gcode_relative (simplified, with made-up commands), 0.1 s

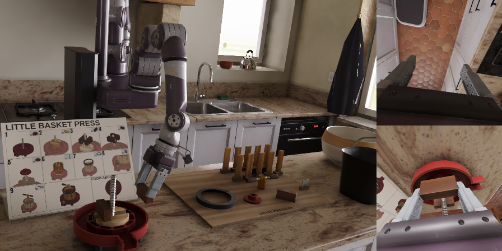R -108 -607 132, -40 -1 -92, 1 -100 0, 71. L 186 415 353, 0 0 -100, 0 100 0, 94. Base. Camera -573 -1573 623, 51 82 -26, 86 -50 10

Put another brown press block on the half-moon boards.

T1 G91 G1 X0.0 Y0.0 Z0.0 A0.0 B0.0 C0.0 S60.9
M100 (base) -8.6 0.1 0.0
